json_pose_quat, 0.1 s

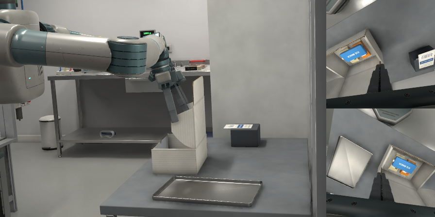R 588 20 1050, 21 2 -98, -10 99 0, 2. L 628 272 1026, 42 -22 -88, 47 88 1, 2. Base. Camera 687 -1629 1366, -8 98 -17, 100 7 -6
{"right": {"position": [0.588, 0.020, 1.050], "rotation": [0.105, -0.051, 0.993, 0.004], "gripper": 0.002}, "left": {"position": [0.628, 0.272, 1.026], "rotation": [0.237, 0.234, 0.941, -0.056], "gripper": 0.002}, "base": [0.000, 0.000, 0.000]}

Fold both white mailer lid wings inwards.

{"right": {"position": [0.585, 0.038, 1.048], "rotation": [0.127, 0.079, 0.989, -0.011], "gripper": 0.000}, "left": {"position": [0.617, 0.253, 1.022], "rotation": [0.258, 0.113, 0.959, -0.028], "gripper": 0.000}}
